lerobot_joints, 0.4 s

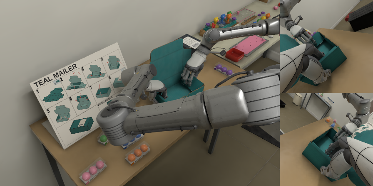R joints 53 44 -67 91 104 -52 -64, 589 -98 43, 2 11 -99, -22 97 11, 27, tips 16 33 133, 25 77 136, 6 75 135, -11 71 131. L joints 44 45 -60 96 94 -52 -56, 575 122 27, 3 -10 -99, 11 99 -9, 3, tips 18 -44 131, 25 -65 134, 6 -63 134, -10 -61 130. Torso joints 805. Base. Camera -121 698 916, 61 -41 -68, -56 -83 0
{"right_j1.pos": 52.8, "right_j2.pos": 44.1, "right_j3.pos": -67.4, "right_j4.pos": 91.1, "right_j5.pos": 104.0, "right_j6.pos": -51.7, "right_j7.pos": -63.8, "right_grip.pos": 26, "right_thumb_x.pos": 15.7, "right_thumb_y.pos": 32.8, "right_thumb_z.pos": 133.1, "right_index_x.pos": 25.0, "right_index_y.pos": 77.0, "right_index_z.pos": 135.6, "right_middle_x.pos": 6.4, "right_middle_y.pos": 74.7, "right_middle_z.pos": 135.2, "right_ring_x.pos": -11.1, "right_ring_y.pos": 70.7, "right_ring_z.pos": 131.2, "left_j1.pos": 44.2, "left_j2.pos": 45.4, "left_j3.pos": -60.3, "left_j4.pos": 95.6, "left_j5.pos": 93.9, "left_j6.pos": -52.2, "left_j7.pos": -56.3, "left_grip.pos": 3, "left_thumb_x.pos": 17.8, "left_thumb_y.pos": -44.4, "left_thumb_z.pos": 131.0, "left_index_x.pos": 25.5, "left_index_y.pos": -64.5, "left_index_z.pos": 134.5, "left_middle_x.pos": 6.3, "left_middle_y.pos": -62.8, "left_middle_z.pos": 133.7, "left_ring_x.pos": -10.5, "left_ring_y.pos": -61.0, "left_ring_z.pos": 130.3, "t1.pos": 804.7, "forward.pos": 0.0, "left.pos": 0.0, "turn_left.pos": 0.0}

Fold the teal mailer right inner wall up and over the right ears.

{"right_j1.pos": 52.8, "right_j2.pos": 44.1, "right_j3.pos": -67.3, "right_j4.pos": 90.8, "right_j5.pos": 104.1, "right_j6.pos": -51.9, "right_j7.pos": -64.0, "right_grip.pos": 8, "right_thumb_x.pos": 15.7, "right_thumb_y.pos": 34.8, "right_thumb_z.pos": 133.1, "right_index_x.pos": 24.4, "right_index_y.pos": 69.8, "right_index_z.pos": 134.6, "right_middle_x.pos": 6.5, "right_middle_y.pos": 71.7, "right_middle_z.pos": 134.7, "right_ring_x.pos": -11.1, "right_ring_y.pos": 67.9, "right_ring_z.pos": 131.2, "left_j1.pos": 44.0, "left_j2.pos": 45.0, "left_j3.pos": -60.6, "left_j4.pos": 94.8, "left_j5.pos": 93.8, "left_j6.pos": -52.1, "left_j7.pos": -56.8, "left_grip.pos": 0, "left_thumb_x.pos": 9.8, "left_thumb_y.pos": -68.9, "left_thumb_z.pos": 119.1, "left_index_x.pos": 22.1, "left_index_y.pos": -44.5, "left_index_z.pos": 125.5, "left_middle_x.pos": 6.3, "left_middle_y.pos": -55.5, "left_middle_z.pos": 130.2, "left_ring_x.pos": -10.5, "left_ring_y.pos": -58.1, "left_ring_z.pos": 129.3, "t1.pos": 804.2, "forward.pos": 0.0, "left.pos": -0.1, "turn_left.pos": 0.0}
